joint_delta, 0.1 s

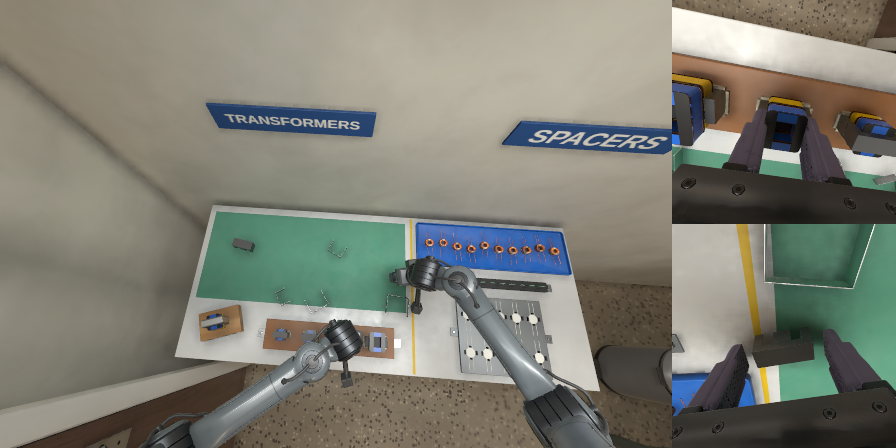R joints 1 27 -28 87 -41 -59 66, 389 -221 826, 17 1 -99, -9 100 0, 78. L joints -7 11 -57 97 -1 -84 54, 204 -16 856, 0 0 -100, 7 100 0, 36. Torso joints 626. Base. Head 0 69. Camera 216 0 1733, 36 0 -93, 0 -100 0

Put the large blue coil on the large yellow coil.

R500505488496520509492473 L501499500496500503500514 B500500500
